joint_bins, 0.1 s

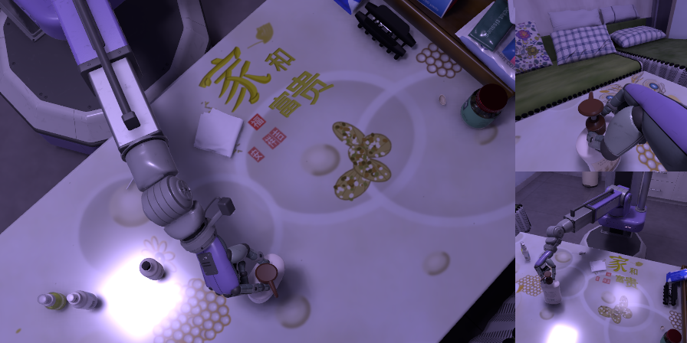R joints 20 94 134 24 -42 30, 813 -171 172, 50 52 -69, 72 -69 0, 8, tips 18 26 121, 17 67 123, 7 31 73, -8 29 66, -17 31 58. Torso joints 206. Camera 876 -251 1249, -19 19 -96, 70 71 0

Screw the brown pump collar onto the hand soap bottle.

122 128 125 95 130 168 0 128 128 128 128 128 128 128 128 128 128 128 128 128 128 128 128
